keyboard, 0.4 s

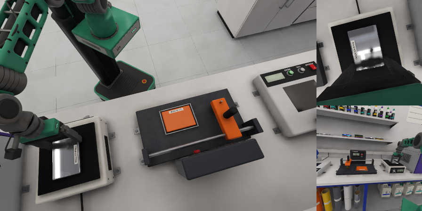R -372 564 68, 4 99 -16, -97 0 -26, 100. Camera 696, -2 93 36, 100 2 0

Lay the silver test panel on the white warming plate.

> f2 s1 z10
